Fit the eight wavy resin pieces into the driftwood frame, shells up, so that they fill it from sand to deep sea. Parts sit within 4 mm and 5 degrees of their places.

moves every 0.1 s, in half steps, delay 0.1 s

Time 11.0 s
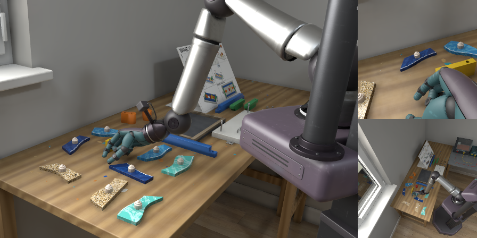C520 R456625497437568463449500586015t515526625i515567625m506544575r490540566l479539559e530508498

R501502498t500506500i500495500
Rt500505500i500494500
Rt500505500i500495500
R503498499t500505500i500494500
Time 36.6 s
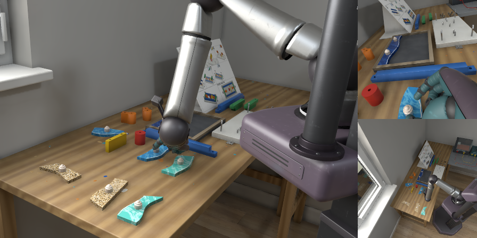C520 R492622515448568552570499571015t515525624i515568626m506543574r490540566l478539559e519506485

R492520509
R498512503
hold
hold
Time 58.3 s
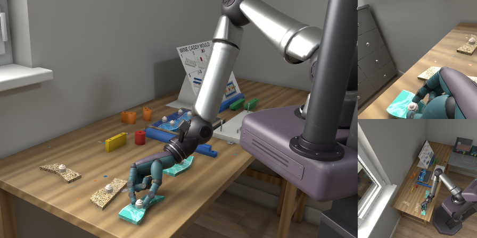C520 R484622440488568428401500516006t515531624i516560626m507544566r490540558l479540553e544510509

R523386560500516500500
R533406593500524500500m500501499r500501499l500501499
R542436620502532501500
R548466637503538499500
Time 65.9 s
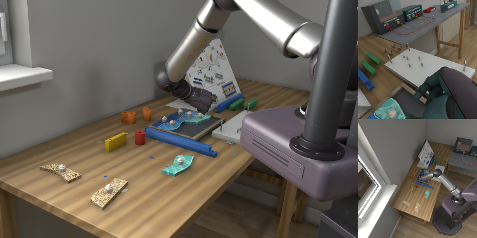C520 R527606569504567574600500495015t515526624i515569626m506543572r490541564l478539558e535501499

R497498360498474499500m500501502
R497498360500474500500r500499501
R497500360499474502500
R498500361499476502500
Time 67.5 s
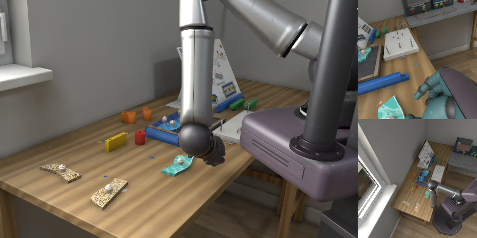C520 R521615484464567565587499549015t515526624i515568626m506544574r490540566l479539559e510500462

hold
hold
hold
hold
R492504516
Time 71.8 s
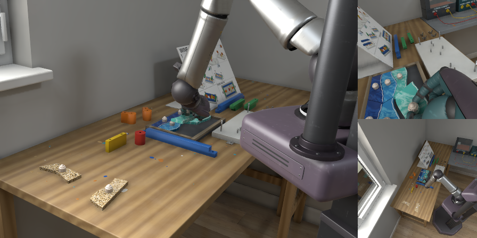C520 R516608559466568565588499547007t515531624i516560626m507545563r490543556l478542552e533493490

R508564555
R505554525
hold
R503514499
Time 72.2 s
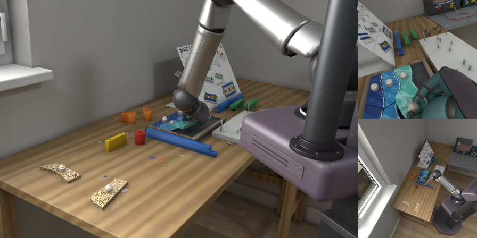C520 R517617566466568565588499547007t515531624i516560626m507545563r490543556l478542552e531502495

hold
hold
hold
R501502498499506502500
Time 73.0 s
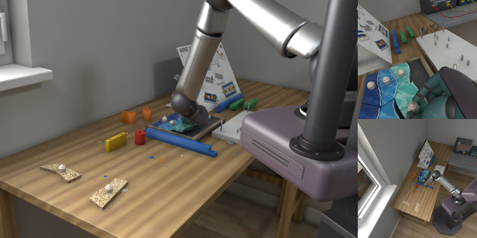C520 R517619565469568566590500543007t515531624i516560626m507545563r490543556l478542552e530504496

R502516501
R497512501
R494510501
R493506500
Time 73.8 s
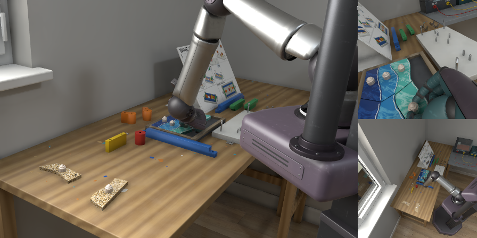C520 R515622566469568566590499543007t515531624i516560626m507545563r490543556l478542552e529508497

R501498498
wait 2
Rt501504499i501496499
R503496499t500499500i500499500
R501492498t500498500i500502500
R499486497t500496500i499504500
R498466496t500496500i499505500
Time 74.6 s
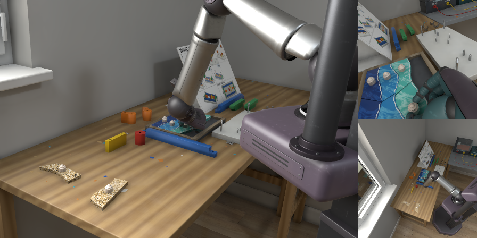C520 R515621566469568566590499543011t515528624i515562626m507545563r490543556l478542552e529507496

R495444492502494501500t500498500i499505500m500500501r500500501
R482426479502482501500m500501503r500498504l500499501
R468426461502466501500m500499506r500499504l501497503
R451440443502456504500i500501500m499498508r500497504l501497504
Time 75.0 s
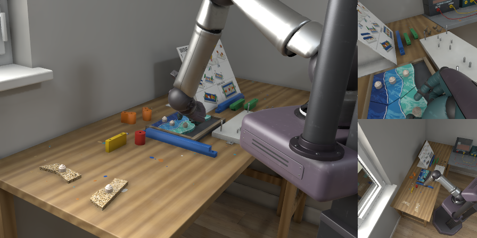C520 R512612563463567564587499550015t515526624i515568626m507545566r490541559l478541553e531498493

R439460428502450504500r500498504l501499505
R432478421504450505500m500501503l500500504
R429488419504450505500m500500502r500500502
R429496419504450505500m500500502r500500502l500500502
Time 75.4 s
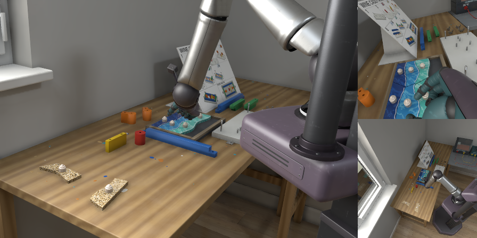C520 R501607551446565553570500572015t515526624i515568626m506544572r490539563l478539558e531492487

R426498419504448505500m500500502
R426498419502448504500m500500502r500500502
R426498419502448504500r500501501
R426498419501448503500r500501501
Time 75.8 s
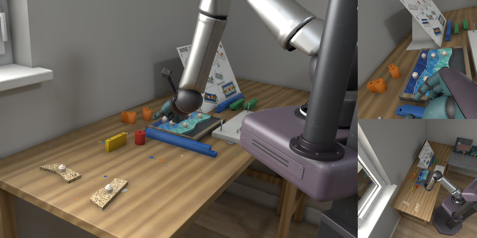C520 R487606538432564536546499589015t515526624i515568626m506543574r490540565l478539559e529491485

R424498418501448503500
R423500420499448502500
R425500421500448500500
R425502421498450499500e491504492
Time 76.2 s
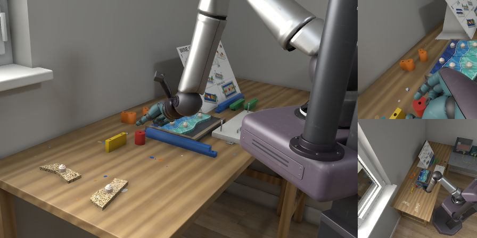C520 R474607524424563515519500598015t515526624i515568626m506543574r490540566l478539559e529491484

R425504421499450497500e489506491
R423508420499450497500e487510494
R422514422500448496500e487516499
R424520423500448496500
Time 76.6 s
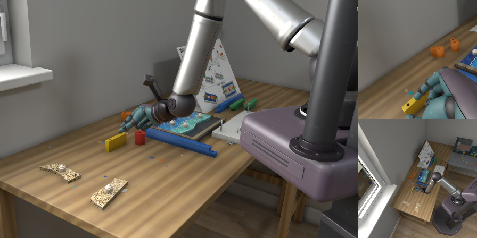C520 R461608510424565493491500600015t515526624i515568626m506543574r490540566l478539559e527492483

R425526424502448494500
R427530425502450494500
R429532429502452497500
R439528440501458498500
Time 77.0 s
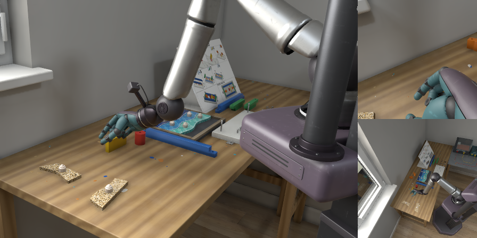C520 R449613497431567473463500593015t515526624i515568626m506543574r490540566l478539559e524498484

R454524454501466498500
R473512471
R488506485500490500500
hold
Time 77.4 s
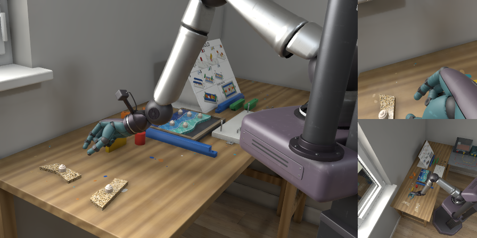C520 R442616491437568463450500586015t515526624i515568626m506543574r490540566l478539559e523502486

hold
hold
R489502488
R472506473
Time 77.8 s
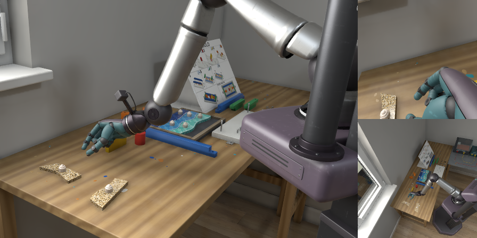C520 R442617491436568463449500586015t515526624i515568626m506543574r490540566l478539559e523502486

R453514455
R441518443
R443524447
R453528455e457534456
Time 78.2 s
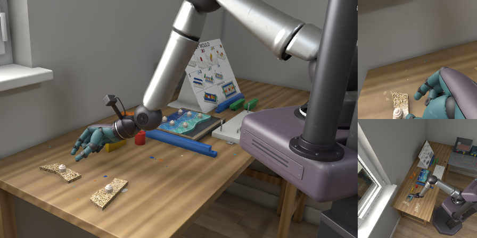C520 R433620483437568463449500586015t515526624i515568626m506543574r490540566l478539559e516506481

R469530471
R481528481
R492520490
hold
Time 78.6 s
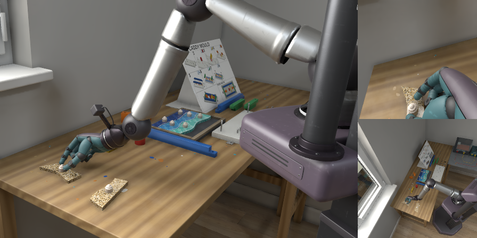C520 R429624479437568463449500586015t515526624i515568626m506543574r490540566l478539559e512511477

hold
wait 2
R503500499t500504501i501493500
hold
R503500499t500504500i501493499
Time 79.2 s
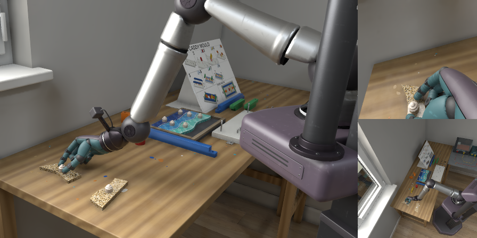C520 R428625479436568463449500586011t515528624i515565626m506543574r490540566l478539559e512512476

Rt500505500i501493500
Rt500506500i500497500
Rt500504499i500496499
Rt500508497i501492496m500500497r500500498l501500498
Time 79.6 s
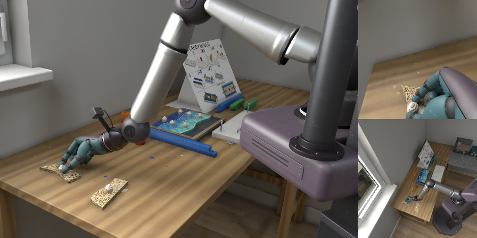C520 R429625479436568463449500586006t515531625i516561627m506543574r490540566l478539559e512512477

R503496499t500508497i501490496r500500497
R503474499t501510497i502490497m500500497l501500497
R504446500500504500500m500500497r500500497
R513410506500514500500m500500497r500500497l500500498
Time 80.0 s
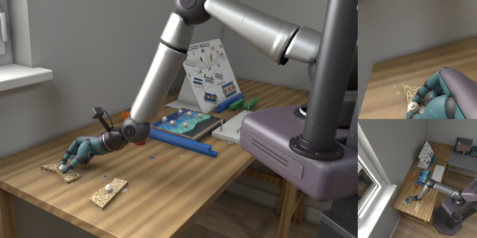C520 R429624479437568463449500586006t515531624i516560625m506544571r490540563l479539557e512509476

R526392514499526502500m500500497r500500497l500500498
R551394535500536504500
R576414556500542504500m500500497r500500497l500501498
R596444573500544504500
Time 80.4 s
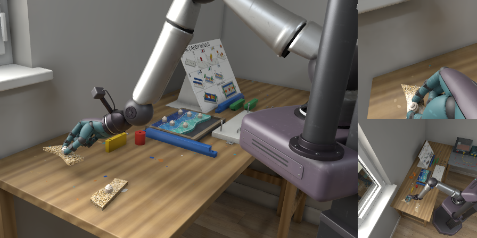C520 R433608483431567472462500593006t515531624i516560626m507544568r491540560l479539554e517494470

R605468581498544506500m500500497r500501497l500501498e527460498
R612486585498544506500
R612494585498544506500m500500497l500501498
R612498585500544504500m500501498r499501499
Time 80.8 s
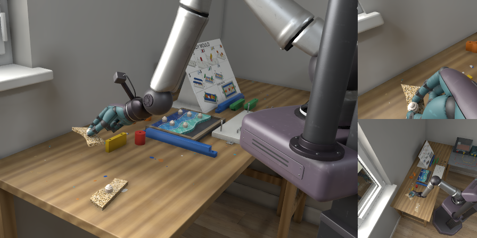C520 R449603496424564489486500599006t515531624i516560626m507544565r491541557l479541552e522488471

R612498585501544503500
R612500585501544503500
R610500587501544503500r500502499
R610500587502544501500
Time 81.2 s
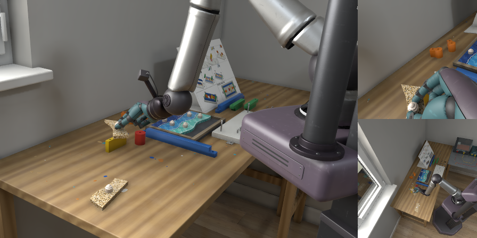C520 R467602511423563508511500599006t515531624i516560626m507545563r490542556l478541551e525487475

R609498586500544500500e517496518
R610498584501544498500
R607496585499544497500
R607498585499544497500
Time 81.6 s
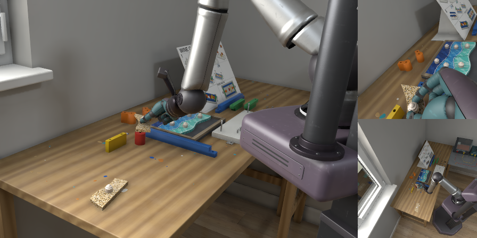C520 R485603526427563527535500594006t515531624i516560626m507545563r490543556l478541551e528486479

R608498588498544496500
R609498586498544496500
R608498588496544495500
R606504587496544495500
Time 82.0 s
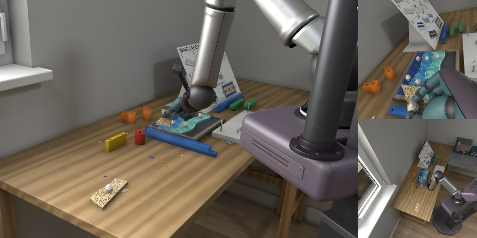C520 R503602541437565543556500583006t515531624i516560626m507545563r490543556l478541551e532486483

R603514585496544495500
R592538575498542496500
R576562560498540496500e479562536
R549576538499532497500
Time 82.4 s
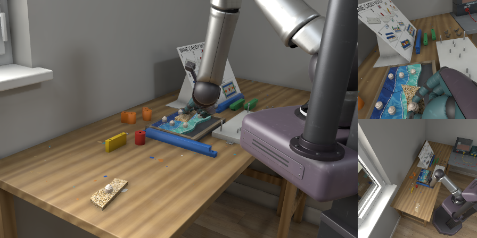C520 R519606555450567555574500567006t515531624i516560626m507545563r490543556l478541551e533490489

R526572519498520499500
R511548505500510500500
R506524499
hold
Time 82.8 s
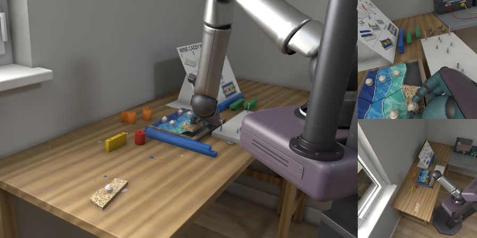C520 R524617559458568560582500558006t515531624i516560626m507545563r490543556l478541551e530499492

Rt502510497
hold
hold
R503502499497500501500
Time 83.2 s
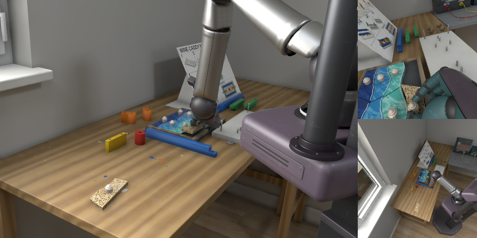C520 R524617558458568560582500557006t516531624i516560626m507545563r490543556l478541551e529499492

R503506499
R503512499
R501516498499498502500
R501516498
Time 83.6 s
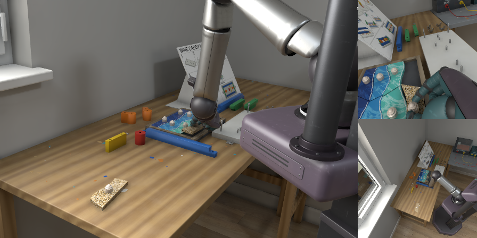C520 R524619558458568560582501557006t516531624i516560626m507545563r490543556l478541551e529500493

R501516498
R501512498
R501510498
R501506498
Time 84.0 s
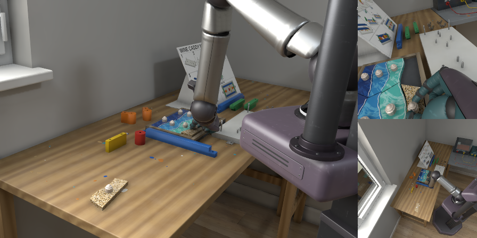C520 R523622558457568559581501558006t516531624i516560626m507545563r490543556l478541551e529503494

R501504498
hold
hold
hold
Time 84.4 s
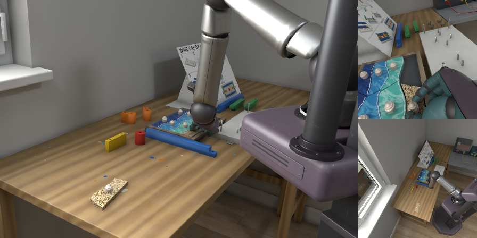C520 R523622558457568559581501558006t516531624i516560626m507545563r490543556l478541551e529503494

R504498498
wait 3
Rt501507499i500493498
R501496498t500502499i500498499
R499494497t500499500i500501500
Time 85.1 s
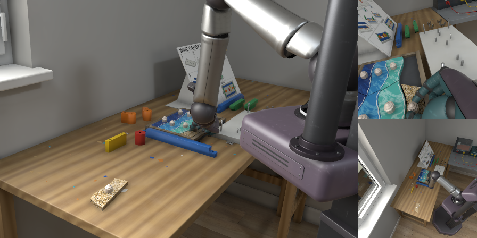C520 R523622558457568559581501558007t516531625i516560626m507545563r490543556l478541551e529503494

R499488494500498500500t500497500i500503500
R499468494t500495500i500505500
R498446492503496499500t500495500i500507500m500500502r500498504l500500503
R493432477503484499500t500497500i499505500m500499507l500499503
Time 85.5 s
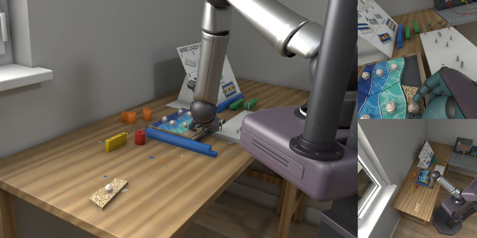C520 R523618557456568559581501559014t515526624i516566626m507545563r490543556l478541551e530499492

R488430459503470499500i499502500m500499509r500498507l501498506
R480442438501458498500r500500504l500499504
R473458423500454500500m500500502r500500502
R468476413500452500500m500500502r500500502l500500502
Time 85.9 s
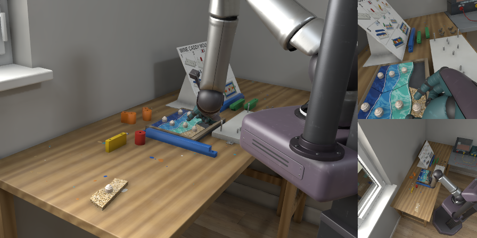C520 R519608549447568550568499573016t515525624i515568626m507544572r490541563l478540557e533490488

R466488409499452502500
R467494407499450502500r500500502
R467498407499450502500m499500501r500500502l501500501
R465498406500450500500
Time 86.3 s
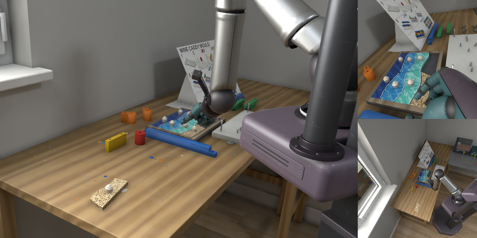C520 R513607533435568534546500589016t515525624i515568626m507543573r490541565l478540559e534487487

R464498408502452501500m500500501r500499501
R464498408502452501500e488504492
R466500409499452502500e488506492
R464500408499450502500
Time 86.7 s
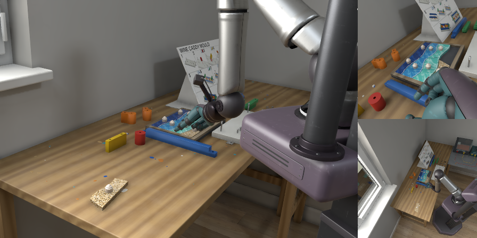C520 R506607518428568515520499598016t515525624i515568626m507543574r490540566l479540559e533488486

R464500408499450502500
R464502408500450500500
R463506410500452500500
R463510410500452500500
